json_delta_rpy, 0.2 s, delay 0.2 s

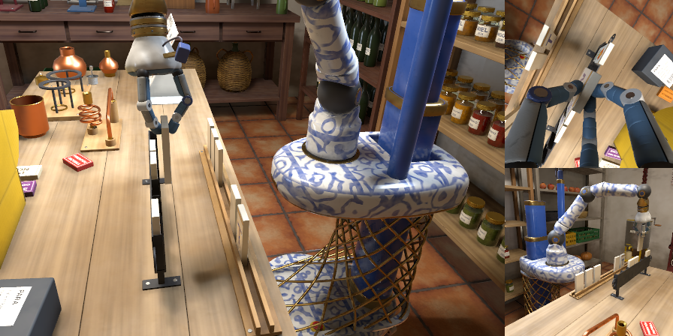R 516 285 282, -5 32 -94, 100 3 -5, 8, tips 0 -17 146, 7 6 144, -7 6 144. Base. Camera 518 970 577, -21 -85 -48, -98 21 5

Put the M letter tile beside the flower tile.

{"arm": {"position": {"x": 1.5, "y": 1.4, "z": -3.9}, "grip": 0.00, "thumb": {"thumb_x": 0.0, "thumb_y": -2.1, "thumb_z": 2.0}, "index": {"index_x": -9.4, "index_y": 4.9, "index_z": -3.5}, "middle": {"middle_x": 8.4, "middle_y": 3.9, "middle_z": -3.5}}}
